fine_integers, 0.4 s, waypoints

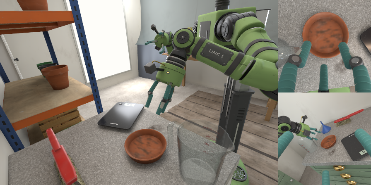R 395 24 1183, 40 91 -7, 92 -40 2, 102. L 413 446 1021, 42 31 -85, 86 -43 27, 52. Camera 423 851 1264, 10 -91 -41, -99 -6 -9
39491,2374,118255,-15622,-10428,-14729,10192,41315,44631,102061,-24968,-16706,-8463,5239

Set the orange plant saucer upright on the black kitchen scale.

39518,2387,118295,-15610,-10430,-14725,10197,41584,42955,93108,-24544,-18243,-5079,5240
